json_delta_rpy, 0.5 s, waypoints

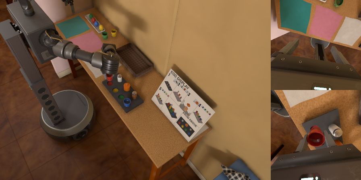R 347 -390 99, 1 0 -100, 98 -17 1, 51. L 384 201 352, 0 0 -100, 0 -100 0, 110. Camera -174 -1389 1486, 35 46 -82, 80 -60 1

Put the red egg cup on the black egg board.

{"right": {"position": {"x": -6.9, "y": -6.9, "z": -21.4}, "rotation": {"roll": -0.1, "pitch": 0.2, "yaw": 0.0}, "grip": 0.44}, "left": {"position": {"x": 0.7, "y": 0.4, "z": -0.6}}}
